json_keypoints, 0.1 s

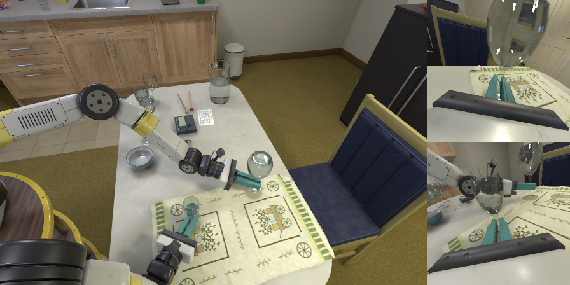R 677 41 38, 54 80 -26, 83 -56 0, 8. L 928 109 53, 87 -41 -26, -43 -90 0, 9. Camera 651 -324 752, 17 69 -71, 97 -23 1
{"right": {"points": [612.2, -54.6, 69.8, 665.7, 49.1, 38.4, 689.2, 33.0, 38.3]}, "left": {"points": [823.1, 158.1, 84.7, 921.7, 95.7, 53.4, 934.1, 121.9, 53.4]}}

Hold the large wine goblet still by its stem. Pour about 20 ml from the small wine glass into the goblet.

{"right": {"points": [612.3, -54.3, 70.0, 652.6, 58.5, 38.7, 702.5, 24.4, 38.5]}, "left": {"points": [823.0, 158.3, 85.4, 915.1, 81.8, 54.1, 940.6, 136.1, 54.2]}}
